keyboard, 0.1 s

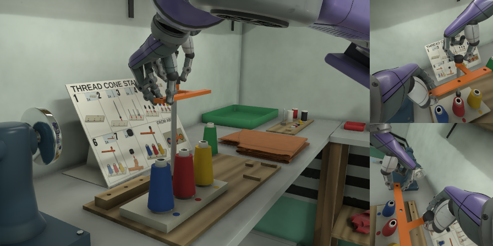R -25 59 792, 0 100 1, -99 0 -17, 25, tips 15 25 125, 24 65 126, 6 66 126, -10 40 66. L -44 92 656, 17 95 26, 83 0 -56, 16, tips 15 -31 124, 24 -61 125, 7 -61 125, -10 -43 56. Base. Camera 360, 0 21 98, 100 -1 0

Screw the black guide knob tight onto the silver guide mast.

R> x15 thumb 1 8 0 index -1 -6 0 middle 0 1 0 L> x15
